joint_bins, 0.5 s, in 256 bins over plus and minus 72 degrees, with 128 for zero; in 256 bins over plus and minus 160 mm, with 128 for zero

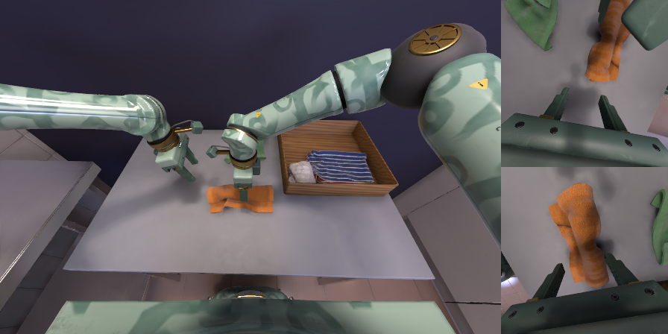R joints 112 1 -124 93 -92 66 -26, 430 19 884, -3 0 -100, 100 0 -3, 77. L joints 114 46 -121 111 115 -65 -9, 465 180 926, 5 -22 -97, -100 -6 -3, 55. Torso joints 309. Base. Head 0 52. Camera 153 0 1338, 61 0 -79, 0 -100 0

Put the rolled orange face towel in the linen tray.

125 139 128 123 138 136 105 167 118 112 130 114 145 123 124 150 128 128 128 128 128 128
